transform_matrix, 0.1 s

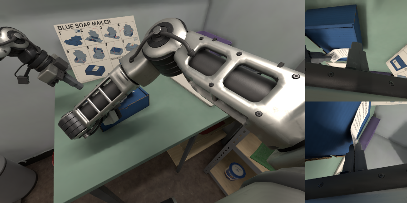R 500 -42 102, 68 -64 -35, 59 20 78, 0. L 587 110 133, 1 -50 -87, 100 -3 3, 0. Base. Head -20 46. Camera 116 -28 451, 66 -24 -72, -34 -94 0
right matrix: 0.428 0.595 0.680 0.500 0.738 0.204 -0.643 -0.042 -0.521 0.777 -0.352 0.102; gripper: 0.000
left matrix: 0.040 0.999 0.006 0.587 0.868 -0.032 -0.496 0.110 -0.495 0.025 -0.868 0.133; gripper: 0.000
base: 0.000 0.000 0.000
head: -0.349 0.798

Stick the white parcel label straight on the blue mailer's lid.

right matrix: 0.428 0.595 0.680 0.499 0.738 0.203 -0.643 -0.041 -0.521 0.777 -0.352 0.103
head: -0.348 0.797
